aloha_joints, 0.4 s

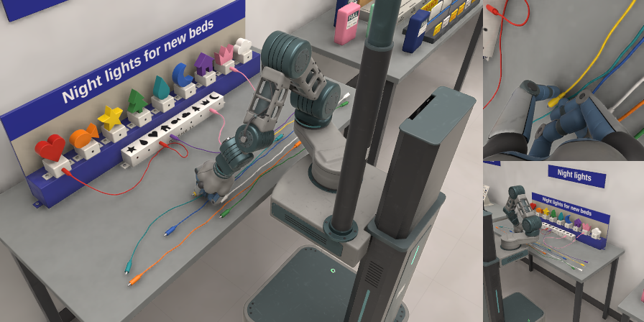R joints 29 -121 31 125 31 19 -87, 363 241 9, 49 4 -87, -85 23 -47, 3, tips 0 -22 156, -16 0 128, 0 0 145, 22 0 96. Torso joints 577. Base. Camera -391 924 1056, 49 -56 -67, -75 -66 0
[0.506, -2.106, 0.539, 2.189, 0.546, 0.330, -1.521, 0.02, 0.000, -0.022, 0.156, -0.016, 0.000, 0.128, 0.000, 0.000, 0.145, 0.022, 0.000, 0.096, 0.577, 0.000, 0.000, 0.000]

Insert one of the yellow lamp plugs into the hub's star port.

[0.491, -1.988, 0.447, 2.089, 0.519, 0.525, -1.533, 0.00, 0.000, -0.009, 0.149, -0.017, 0.000, 0.127, 0.000, -0.012, 0.135, 0.023, 0.000, 0.099, 0.577, 0.000, 0.000, 0.000]
